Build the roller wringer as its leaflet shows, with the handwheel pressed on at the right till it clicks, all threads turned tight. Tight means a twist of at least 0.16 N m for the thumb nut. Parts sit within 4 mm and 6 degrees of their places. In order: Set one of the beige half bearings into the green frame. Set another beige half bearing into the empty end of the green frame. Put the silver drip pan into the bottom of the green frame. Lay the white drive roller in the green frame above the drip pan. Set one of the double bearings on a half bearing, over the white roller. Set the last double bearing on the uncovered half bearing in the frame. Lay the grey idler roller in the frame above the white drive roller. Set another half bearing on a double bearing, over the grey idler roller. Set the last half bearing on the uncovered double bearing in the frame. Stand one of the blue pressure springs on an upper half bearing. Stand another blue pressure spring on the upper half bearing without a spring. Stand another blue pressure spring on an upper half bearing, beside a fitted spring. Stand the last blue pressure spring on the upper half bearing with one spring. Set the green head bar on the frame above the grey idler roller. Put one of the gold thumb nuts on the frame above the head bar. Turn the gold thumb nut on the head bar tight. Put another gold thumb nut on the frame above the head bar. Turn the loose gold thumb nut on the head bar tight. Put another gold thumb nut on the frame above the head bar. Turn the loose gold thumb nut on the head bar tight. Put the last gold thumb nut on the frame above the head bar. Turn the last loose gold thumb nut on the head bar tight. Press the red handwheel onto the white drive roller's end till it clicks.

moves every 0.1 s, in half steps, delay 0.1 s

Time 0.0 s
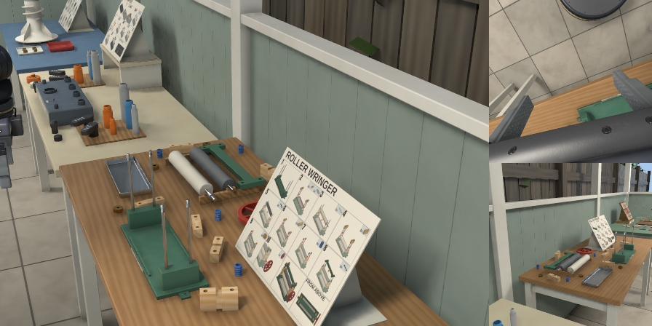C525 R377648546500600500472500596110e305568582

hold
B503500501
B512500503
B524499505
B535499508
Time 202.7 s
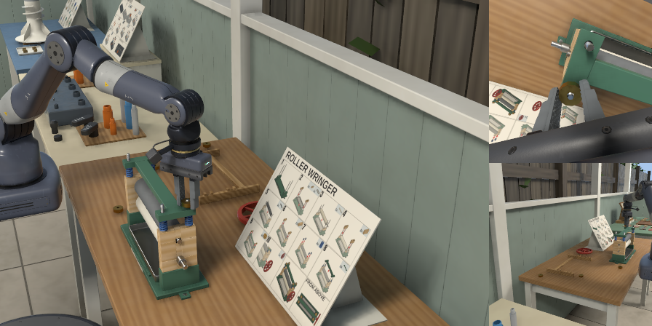C525 R467678569500600500427500568027e399599614

R496500501500612500500
R496500501500614500500
R498500501500612500500
R498500501500612500500
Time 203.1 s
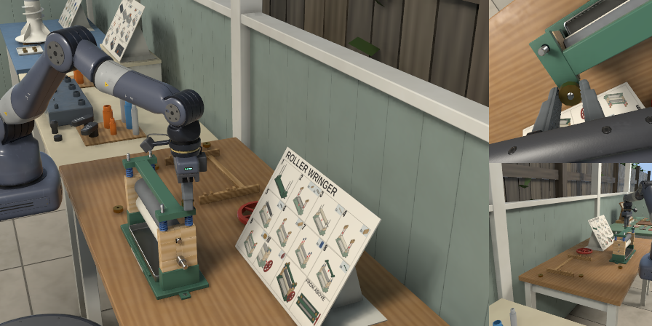C525 R467678569500600500503500600027e399599614

R498500501500614500500
R498500501500614500500
R498500501500612500500
R498500501500612500500
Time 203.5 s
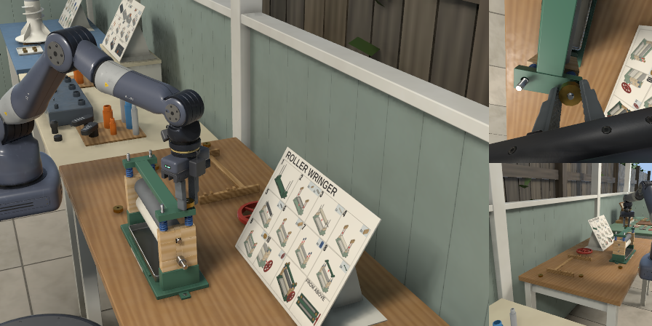C525 R467678569500600500578500562027e399600614

R498500501498612501500
R496500501498612501500
R496500501500610500500
R496500500500592500500
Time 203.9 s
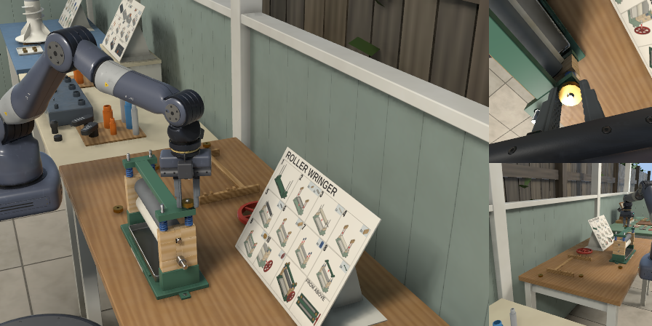C525 R467678569500600500599500483027e399599614

R496500500498574501500
R496500500500566500500
R496500501500564500500
R496500501500564500500
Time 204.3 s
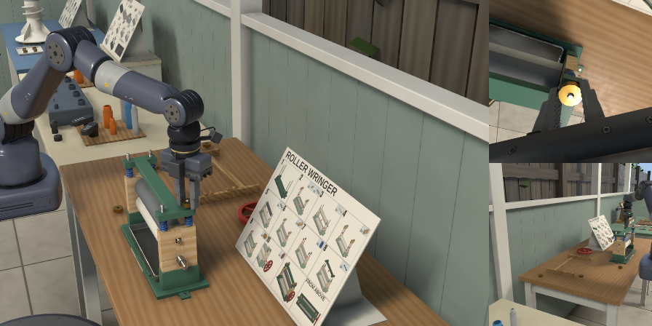C525 R467678569500600500577500436027e399599614

R496500501500566500500
R496500501500566500500
R496500501500568500500
R496500501500568500500
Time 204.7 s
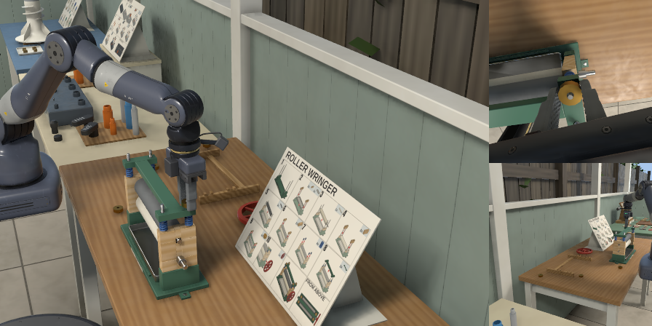C525 R467679569500600500538500407030e399599614

R498500501500566500500
R499500503500566500500
R499500503500560500500
R498498501500536500500
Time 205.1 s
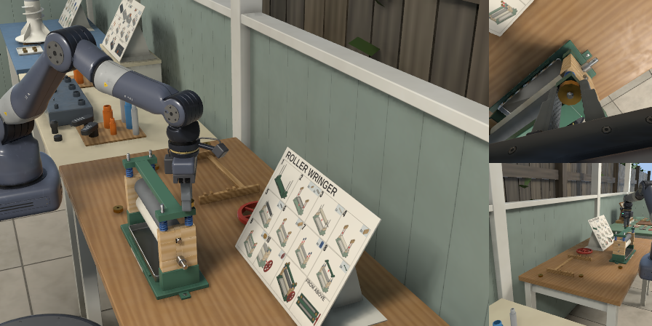C525 R467679569500600500491500400028e399599614

R498498501500514500500
hold
hold
R500498500500502500514
hold
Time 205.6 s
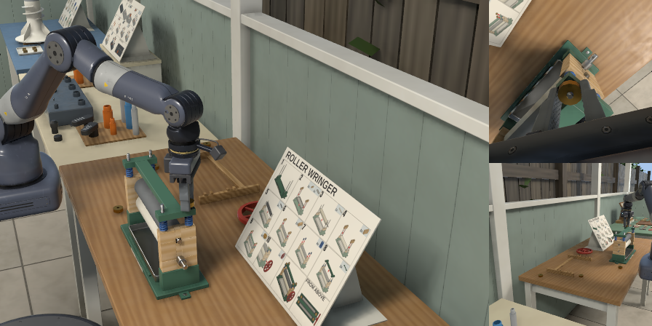C525 R467679569500600500486500401028e399599614

hold
hold
hold
hold
hold
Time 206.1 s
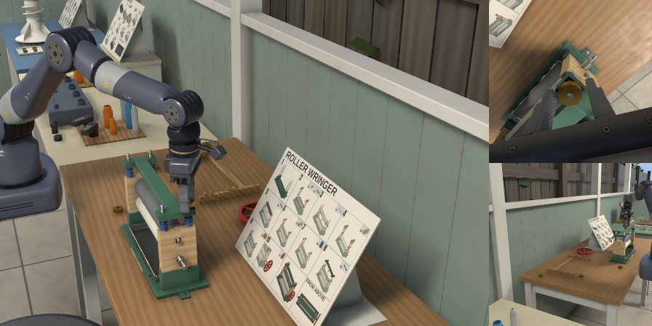C525 R467679569500600500485500401042e399600613

hold
R498482501500500500503
R498464505
R494446517498492501500
R489438539498478501500
R481456572500460500500
